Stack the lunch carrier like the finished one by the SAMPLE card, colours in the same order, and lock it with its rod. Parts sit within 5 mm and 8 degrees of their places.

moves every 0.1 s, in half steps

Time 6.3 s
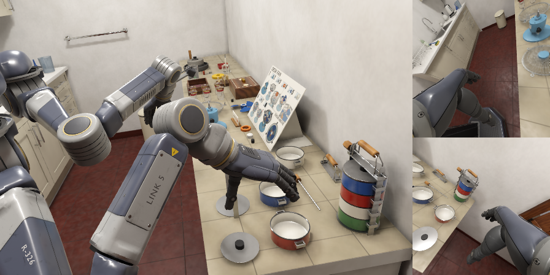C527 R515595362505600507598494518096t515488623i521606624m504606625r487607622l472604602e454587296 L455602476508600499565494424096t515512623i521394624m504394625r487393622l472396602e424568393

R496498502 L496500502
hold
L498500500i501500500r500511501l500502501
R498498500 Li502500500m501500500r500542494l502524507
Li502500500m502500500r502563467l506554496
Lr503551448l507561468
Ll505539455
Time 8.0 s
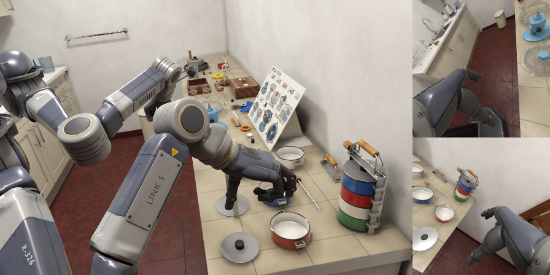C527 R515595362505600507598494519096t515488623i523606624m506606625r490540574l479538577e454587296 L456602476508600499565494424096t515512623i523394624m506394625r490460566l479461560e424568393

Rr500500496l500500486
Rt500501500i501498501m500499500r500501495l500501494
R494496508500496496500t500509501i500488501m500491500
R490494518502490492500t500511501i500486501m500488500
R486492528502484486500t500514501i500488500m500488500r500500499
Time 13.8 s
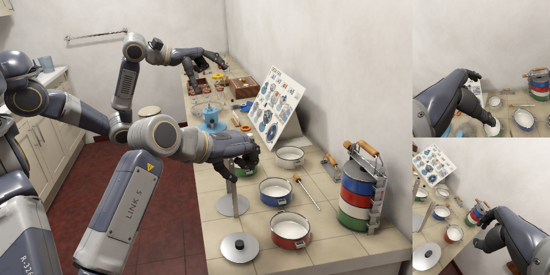C527 R509591380529594519578466552030t515524625i523569626m506570625r490540566l479539559e448595296 L496563469553585493422545455096t515512623i523394624m506394625r490460566l479461560e415601476

L474496528534518500500e453478577
L474500524526512498500e447480571
L474506522520510500500e443480563
L472516520516508502500e441480557
L470524516512508504500e437482551
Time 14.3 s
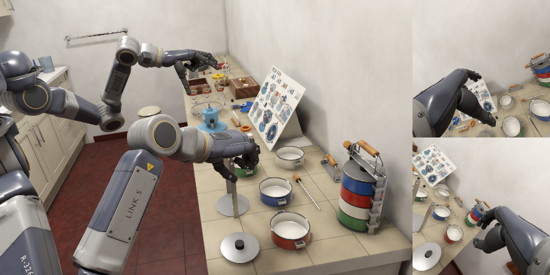C527 R509591380529594519578466552030t515524625i523569626m506570625r490540566l479539559e448595297 L489566476552585506418552475096t515512623i523394624m506394625r490460566l479461560e400595495

L470532516510508506500e437482543
L468536516508508508500e438482535
L466540514506506510500e440484531
L466540512504504510500e442482527
L466540510502504510500e444482521
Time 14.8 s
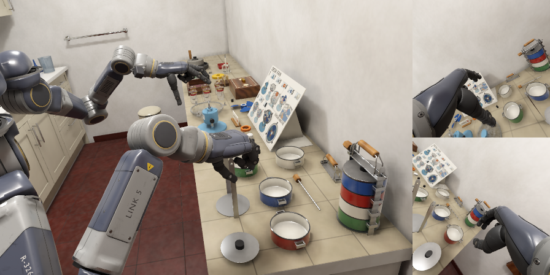C527 R509591380529594519578466552030t515524625i523569626m506570625r490540566l479539559e448595297 L480577480545589509413546483096t515512623i523394624m506394625r490460566l479461560e382590504

L466538508500504510500e448484517
L468536508500504510500e454486513
L470534508498502510500e460490509
L474530506498502508500e464490506
L476526504498502508500e468490506
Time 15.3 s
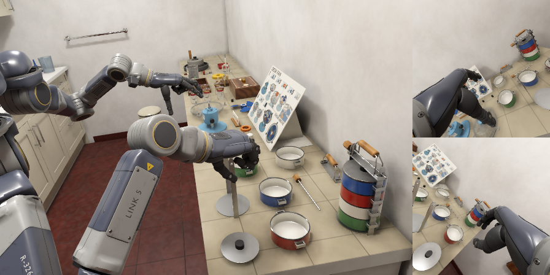C527 R509591380529594519578466552030t515524625i523569626m506570625r490540566l479539559e448595297 L472587482537593507409538485096t515512623i523394624m506394625r490460566l479461560e369587507

L478522502498500506500e476490504
L482516500498500504500e480492502
L488510500498500504500e488494502
L492506500e494498502
hold
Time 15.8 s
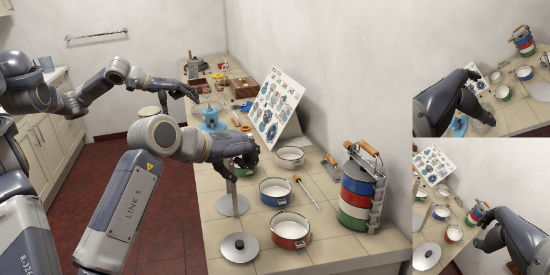C527 R509591380529594519578466552030t515524625i523569626m506570625r490540566l479539559e448595297 L469591482534594506407534484096t515512623i523394624m506394625r490460566l479461560e364586508

hold
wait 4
L496498498
hold
hold
L498498500
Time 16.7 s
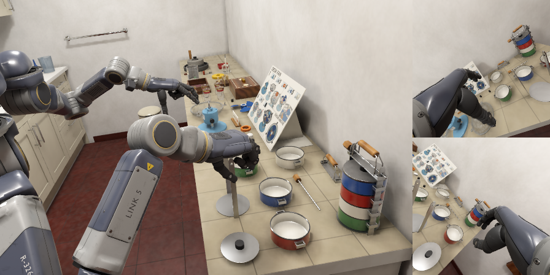C527 R509591380529594519578466552030t515524625i523569626m506570625r490540566l479539559e448595297 L469591482534594506407534484096t515512623i523394624m506394625r490460566l479461560e364586508

B500503499
B501509498
B502516496
B503523494
B504531492
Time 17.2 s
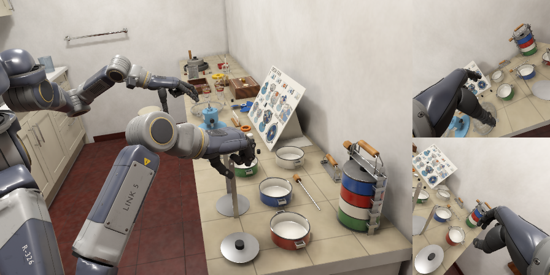C527 R507591386529594519579466551030t515524625i523569626m506570625r490540566l479539559e446595302 L468590488534594505407534486096t515512623i523394624m506394625r490460566l479461560e364586515

B505537490
B505543488
B506548487
B507552486
B507556485
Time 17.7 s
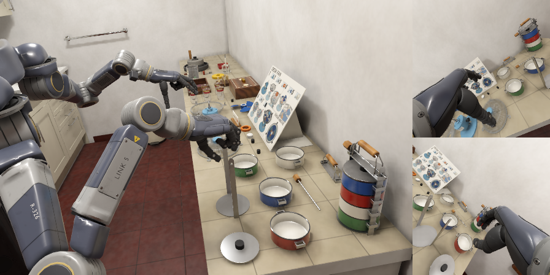C527 R500591405530594517581466547030t515524625i523569626m506570625r490540566l479539559e436595323 L467590509534594504406534490096t515512623i523394624m506394625r490460566l479461560e364586539

B507560484
B508564483
B509566483
B509566482
B509566482
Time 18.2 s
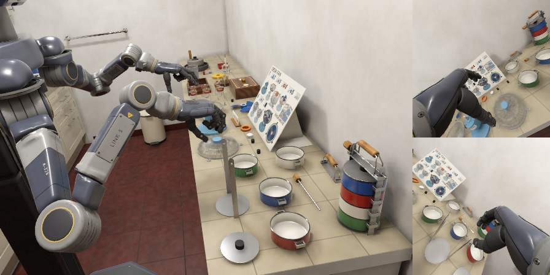C527 R493590432531594515584466541030t515524625i523569626m506570625r490540566l479539559e423595353 L467591538534594501406534497096t515512623i523394624m506394625r490460566l479461560e366586574

B509566482
B508566483
B508564483
B508561484
R498498498 B507557485
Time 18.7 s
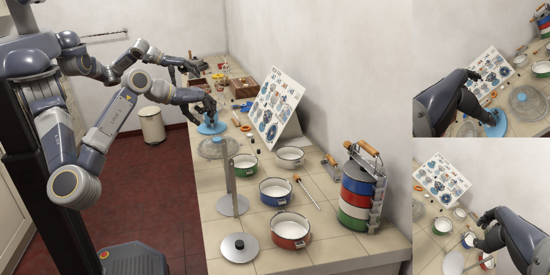C527 R488590459532594513587466536030t515524625i523569626m506570625r490540566l479539559e413595385 L469591567534594499406534503096t515512623i523394624m506394625r490460566l479461560e371586609

B507553486
B506548486
B505543488
B504537490
B504531492
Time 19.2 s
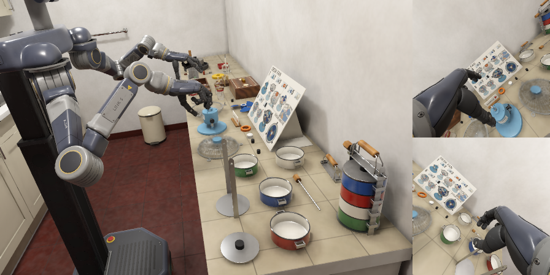C527 R485590477532594511588466532030t515524625i523569626m506570625r490540566l479539559e407595408 L471591586534594497406534507096t515512623i523394624m506394625r490460566l479461560e375586634

B503524494
B502517495
B501510497
hold
hold
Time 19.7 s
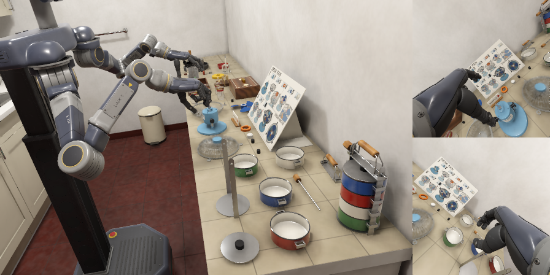C527 R485590482533594511589466531030t515524625i523569626m506570625r490540566l479539559e405595416 L472591591534594497406534508096t515512623i523394624m506394625r490460566l479461560e377586642

hold
hold
hold
hold
R498504500 L498504500
